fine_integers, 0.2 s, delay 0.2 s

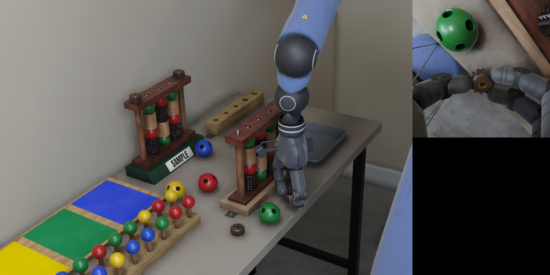R 481 -44 33, 0 0 -100, 80 -61 0, 21, tips 0 -24 158, 15 21 160, -15 19 160. Base. Camera -247 945 840, 63 -62 -46, -73 -68 -7
48054,-4373,3272,28132,13945,71,2148,0,-2361,15775,1517,2122,16037,-1517,1950,15974,0,0,0

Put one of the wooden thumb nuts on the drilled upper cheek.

47951,-4408,12096,28133,13948,38,701,0,-1426,15368,1517,1108,15609,-1517,1212,15648,7,4,-1
